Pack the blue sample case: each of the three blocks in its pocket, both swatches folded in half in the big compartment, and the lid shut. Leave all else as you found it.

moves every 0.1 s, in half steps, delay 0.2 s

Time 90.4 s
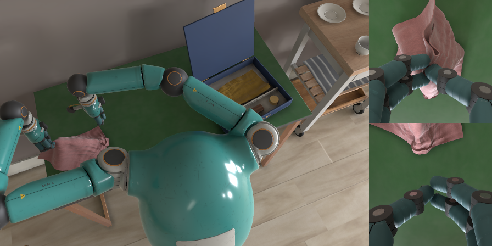C563 R416737379500600500464500593000t500495645i512506647m488506647e490682386 L369736356500600499464501593000t500503642i512491643m488493643e375676282

R600496576t500523486i500484491m500482490 L599494575
R604502571t500516491i500488494m500487494e600492576 L604502571
R605500567t500509495i500494497m500493497e602494564 L605502567
R607500564t500502499i500499500m500498499e603498556 L607500561500498500500
R609500558t500497501i500502501m500501501e608498547 L609502555
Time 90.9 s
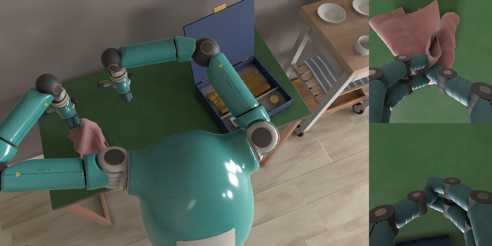C563 R443734399499600500464500593000t500500643i512504645m488503645e517678409 L397734376501600499464501593000t500503642i512491643m488493643e364681309

R613500553503498500500m500501500e613496536 L614500551503498502500
R614500549504498501500t500499500i500501500e617502528 L616500545
R617500544504498501500e621504519 L619500538504498501500
R618500539503498502500e622504507 L620500533504498501500
R619500538503498502500e625502494 L621500532506498502500
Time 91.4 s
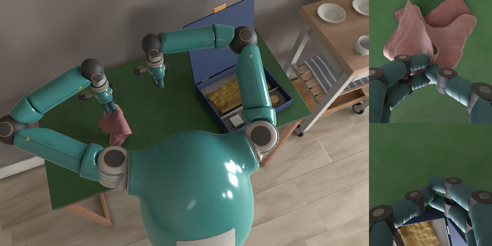C563 R474734414498600503463497593000t500497644i512506646m488505646e550678418 L428734390499600501463498593000t500503642i512491643m488493643e367689349

R619500538503498500500 L620500533506496502500
R618500539503498500500 L621500536e597492606
R616498543504498501500 L620500541504498501500e606486593
R618500547504498501500 L617500544
R615498550503498502500 L615498547504500501500
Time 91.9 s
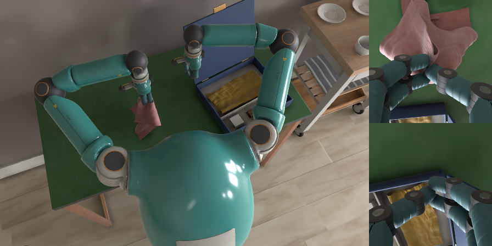C563 R503734424496600506461493592000t500497644i512506646m488505646e577680416 L458734399497600505461494592000t500503642i512491643m488493643e385689375

R612500555503500502500e590508448 L613500553504500501500
R609500558504500501500e574504448 L612500557506500502500
R609500562504500501500i500499500e562506451 L610500561
R609500565 L607500564504500501500
R607500564503500502500 L606502565504500501500
